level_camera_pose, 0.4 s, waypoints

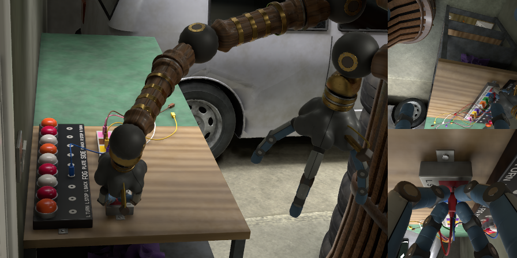R -125 825 1356, -12 82 56, -81 -41 42, 17, tips 0 -18 179, 18 0 179, 1 19 179, -19 -1 179. L 287 563 1050, -9 98 19, -35 15 -93, 195, tips 0 110 179, 110 0 179, 0 -110 179, -110 0 179. Base. Camera 885, 4 42 91, 100 -10 0
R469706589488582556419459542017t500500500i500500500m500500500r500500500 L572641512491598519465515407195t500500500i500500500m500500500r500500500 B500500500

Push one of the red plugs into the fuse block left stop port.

R469707589489584552419462544002m491488493r512509494
